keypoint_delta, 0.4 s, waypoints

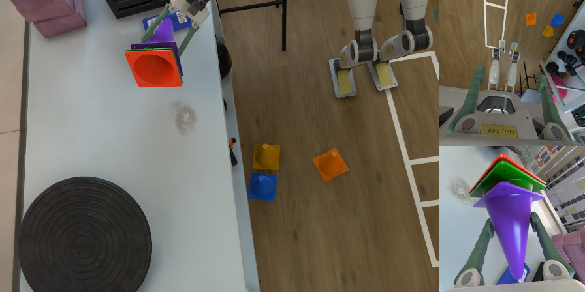R -306 1025 653, -68 47 -56, -68 -70 23, 86. L 474 961 657, -5 96 27, -99 -1 -15, 124. Camera 2087, -13 94 32, 99 14 0

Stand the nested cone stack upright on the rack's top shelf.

R486543520498520534504521508 L501501499
